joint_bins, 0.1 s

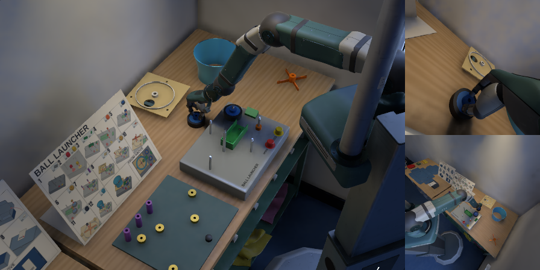R joints -30 89 68 -13 0, 599 325 877, 0 0 -100, 87 49 0, 10, tips 15 29 125, 15 64 125, 6 43 71. Torso joints 941. Base. Camera -683 785 2249, 63 -24 -74, -35 -94 0

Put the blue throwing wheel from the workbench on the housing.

128 123 134 127 128 0 128 128 128 128 128 128 128 128 127 128 128 128 128
